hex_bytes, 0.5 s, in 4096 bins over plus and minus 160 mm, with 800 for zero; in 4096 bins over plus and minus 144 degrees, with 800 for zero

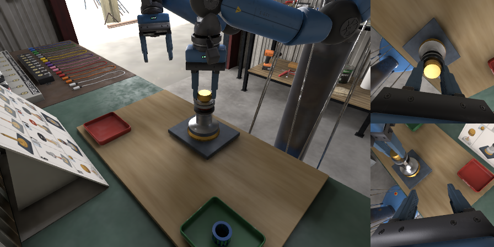R -91 225 655, 11 82 -56, -98 0 -18, 66. L 46 279 514, 0 100 0, -99 0 11, 39. Base. Camera 441, -2 60 80, 100 3 0

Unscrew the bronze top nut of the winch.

8008008008008008004C48007FE7FC7FF800471B3B800800800
